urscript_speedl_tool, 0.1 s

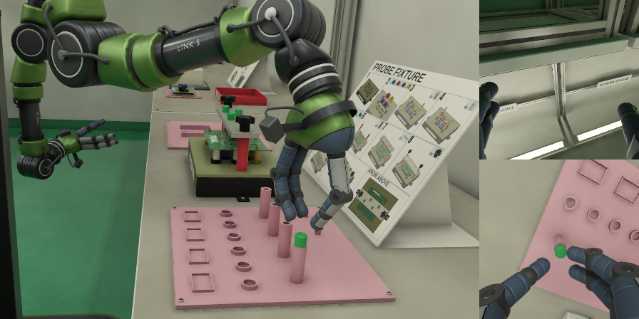R 100 227 556, -3 100 2, -64 -3 77, 19, tips 0 -19 146, 12 17 147, -12 18 147. L -392 353 1439, 86 -31 41, -47 -14 87, 126, tips 0 75 145, 12 -74 147, -12 -74 147. Base. Camera 325, 2 28 96, 100 -6 0

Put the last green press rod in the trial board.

speedl(in_tool([0.004, 0.003, 0.019, 0.02, -0.04, 0.04]), a=5) # right
rq_move(217) # right
set_thumb([0.000, 0.000, 0.000]) # right
set_index([0.000, 0.000, 0.000]) # right
set_middle([0.000, 0.000, 0.000]) # right
speedl(in_tool([0.000, 0.000, 0.000, 0.00, 0.00, 0.00]), a=5) # left
rq_move(0) # left
set_thumb([0.000, 0.000, 0.000]) # left
set_index([0.000, 0.000, 0.000]) # left
set_middle([0.000, 0.000, 0.000]) # left
set_base([0.000, 0.000, 0.00])
